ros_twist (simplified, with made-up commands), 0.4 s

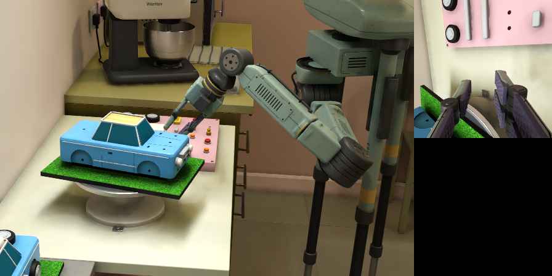R 650 56 994, 53 -29 -80, -73 31 -60, 30. Base. Camera 1088 1668 1662, -29 -88 -38, -96 29 5

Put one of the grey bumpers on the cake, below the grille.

twist: {linear: {x: 0.077, y: -0.185, z: -0.046}, angular: {x: 0.32, y: 0.63, z: 0.08}}
gripper: {position: 0.030}
cmd_vel: {linear: {x: 0.000, y: 0.000}, angular: {z: 0.000}}
